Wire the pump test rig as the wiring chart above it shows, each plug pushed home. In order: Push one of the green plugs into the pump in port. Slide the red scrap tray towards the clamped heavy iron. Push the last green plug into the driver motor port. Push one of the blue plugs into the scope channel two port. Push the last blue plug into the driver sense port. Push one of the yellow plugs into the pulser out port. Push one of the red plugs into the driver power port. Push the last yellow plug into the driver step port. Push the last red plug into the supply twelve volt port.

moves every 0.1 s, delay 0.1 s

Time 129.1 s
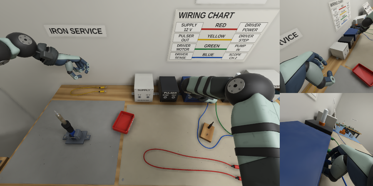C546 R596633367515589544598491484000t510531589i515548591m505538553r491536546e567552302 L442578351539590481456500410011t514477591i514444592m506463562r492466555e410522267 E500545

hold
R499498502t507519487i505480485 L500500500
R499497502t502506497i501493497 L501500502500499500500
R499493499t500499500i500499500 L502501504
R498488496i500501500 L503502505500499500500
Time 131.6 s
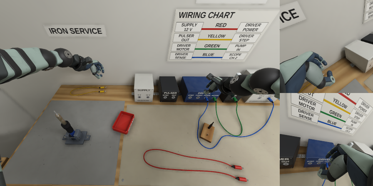C546 R577599354464589526552496585012t514522591i514557592m505537562r491534555e603528259 L453597376548588499497500400011t514477591i514444592m506463562r492466555e421530285 E500545

R487485497500481500500 L504514511500493499500
R487485498500481500500 L504515511500492499500
R487484497499481500500 L504516510500492500500
R488485497499481501500 L505516510501493500500
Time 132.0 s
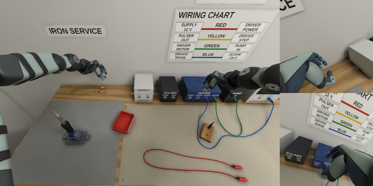C546 R572593353459590515527496596012t514522591i514557592m505537562r491534555e605529257 L455604381549587503508499400011t514477591i514444592m506463562r492466555e425534289 E500545

R487486497499481501500 L504517510501493499500
R487486498499481500500 L504518509500494499500
R487485498499481500500 L503517509500494499500
R486485498499481500500 L503515508501495500500
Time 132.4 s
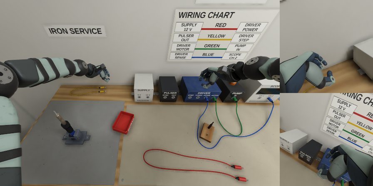C546 R566587352456590501499498600012t514522591i514557592m505537562r491534555e604529258 L457611386549587508517500401011t514477591i514444592m506463562r492466555e428538294 E500545

R487486497499481500500 L503513506501497500500
R487486497500482500500 L502511504
R488487498500483500500 L502510504500499499500
R489489499499484499500 L502509503
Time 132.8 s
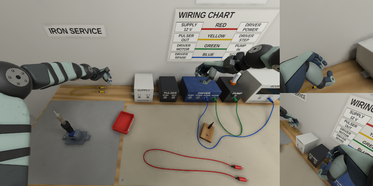C546 R561582351457590489472499596012t514522591i514557592m505537562r491534555e601528262 L459617389549587511521500402011t514477591i514444592m506463562r492466555e429542296 E500545

R490490499499487499500 L501507503
R492492498500491500500 L500506502
R495495497 L500503500
hold
